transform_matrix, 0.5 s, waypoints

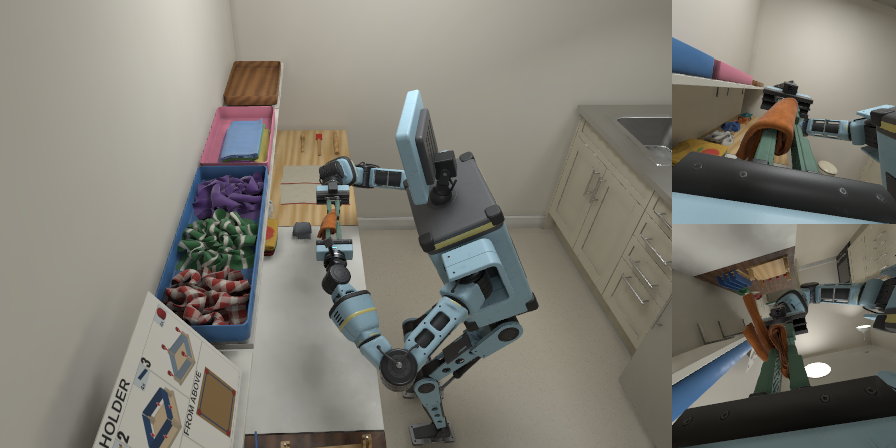R 451 -34 378, 0 99 -17, -100 0 1, 13. L 455 7 367, 1 -99 17, -100 0 2, 19. Base. Camera 516 1232 1348, -5 -78 -62, -100 4 2
right matrix: -0.015 -1.000 0.001 0.451 -0.171 0.004 0.985 -0.034 -0.985 0.014 -0.171 0.378; gripper: 0.013
left matrix: 0.019 -1.000 0.006 0.455 0.172 -0.003 -0.985 0.007 0.985 0.020 0.171 0.367; gripper: 0.019
base: 0.000 0.000 0.000

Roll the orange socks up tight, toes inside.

right matrix: -0.015 -1.000 -0.001 0.451 -0.171 0.002 0.985 -0.034 -0.985 0.015 -0.171 0.378; gripper: 0.011
left matrix: 0.019 -1.000 0.007 0.455 0.172 -0.004 -0.985 0.039 0.985 0.020 0.172 0.362
base: 0.000 0.000 -0.001
